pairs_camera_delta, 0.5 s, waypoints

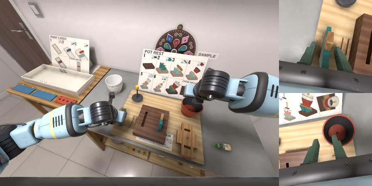R 261 18 526, 14 21 97, 97 18 -18, 32. L -108 122 579, 15 24 96, 95 21 -21, 45. Base. Head 0 47. Camera 1345, 0 -68 -73

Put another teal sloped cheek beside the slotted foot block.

R: position x=+0 y=+0 z=+0 | L: position x=+0 y=-1 z=+0 rotation rx=+0.0 ry=+0.0 rz=-0.1 grip=-45 | base forward=+0 left=+0 turn_left=+0.0
